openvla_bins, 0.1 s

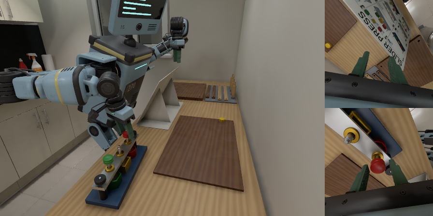R -139 97 680, 17 83 53, -75 -24 62, 45. L 91 -298 1090, 3 92 39, -34 -36 87, 43. Base. Camera 478, -3 -92 -39

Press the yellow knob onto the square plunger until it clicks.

129 125 127 128 128 128 105 128 128 128 128 128 128 100 128 128 128
